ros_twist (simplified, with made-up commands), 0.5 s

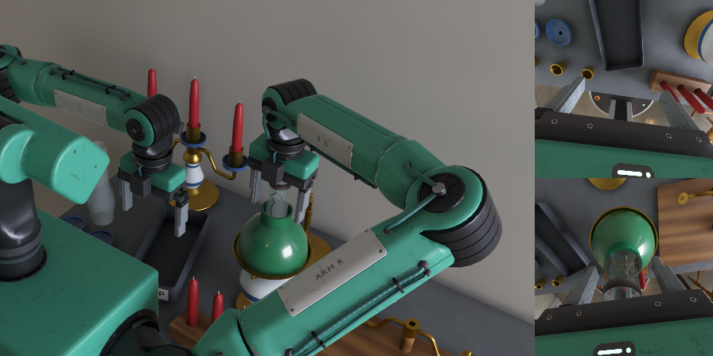R 510 -139 267, 0 1 -100, 0 -100 -1, 78. L 420 64 199, 0 0 -100, 0 -100 0, 110. Camera -403 -587 1105, 70 36 -61, 52 -85 8

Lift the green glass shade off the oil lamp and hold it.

right_twist: {linear: {x: -0.001, y: 0.000, z: 0.002}, angular: {x: 0.00, y: 0.00, z: 0.00}}
right_gripper: {position: 0.049}
left_twist: {linear: {x: 0.000, y: 0.000, z: 0.000}, angular: {x: 0.00, y: 0.00, z: 0.00}}
left_gripper: {position: 0.110}
